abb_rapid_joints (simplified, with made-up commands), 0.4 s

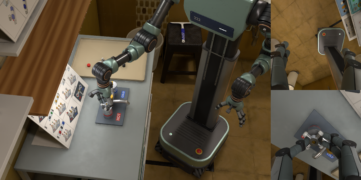R joints 37 4 63 3 -100 104, 606 -274 962, 0 0 -100, -28 -96 0, 29, tips 0 -23 145, 12 24 146, -12 22 146. L joints -32 6 130 7 -98 91, 243 249 896, -1 -2 -100, -7 -100 2, 126, tips 0 75 145, 12 -74 147, -12 -74 147. Torso joints 854. Base. Camera 1306 462 2244, -51 -40 -76, -61 79 -1
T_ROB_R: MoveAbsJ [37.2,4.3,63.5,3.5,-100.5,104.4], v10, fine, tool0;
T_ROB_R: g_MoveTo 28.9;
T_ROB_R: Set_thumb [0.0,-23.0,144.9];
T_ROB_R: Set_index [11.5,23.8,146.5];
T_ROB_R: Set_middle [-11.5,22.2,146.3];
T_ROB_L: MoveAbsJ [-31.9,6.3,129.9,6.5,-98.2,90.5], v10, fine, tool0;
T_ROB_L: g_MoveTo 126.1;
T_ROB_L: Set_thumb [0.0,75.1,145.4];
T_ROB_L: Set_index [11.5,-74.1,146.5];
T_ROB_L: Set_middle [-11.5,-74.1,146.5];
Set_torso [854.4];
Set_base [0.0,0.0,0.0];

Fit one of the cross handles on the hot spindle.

T_ROB_R: MoveAbsJ [37.0,4.3,62.4,3.5,-99.1,104.4], v20, fine, tool0;
T_ROB_R: g_MoveTo 14.1;
T_ROB_R: Set_thumb [0.0,-8.5,140.0];
T_ROB_R: Set_index [11.5,11.3,142.5];
T_ROB_R: Set_middle [-11.5,11.7,143.4];
Set_base [-0.1,0.0,0.0];
